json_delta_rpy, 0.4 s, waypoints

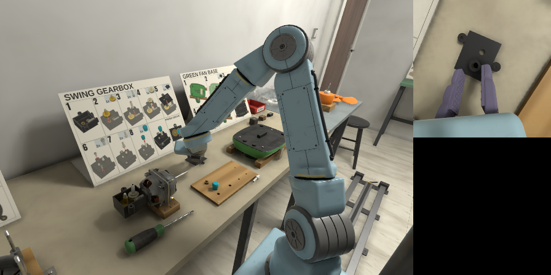R 513 -83 37, 37 -48 -79, -79 -62 0, 26. Base. Camera 16 458 509, 57 -67 -47, -73 -68 7

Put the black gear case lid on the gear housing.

{"arm": {"position": {"x": 8.7, "y": -8.4, "z": -14.9}, "rotation": {"roll": 0.0, "pitch": 0.1, "yaw": 0.1}, "grip": 0.38}, "base": {"forward": 0.0, "left": 0.1, "turn_left": 0.0}}
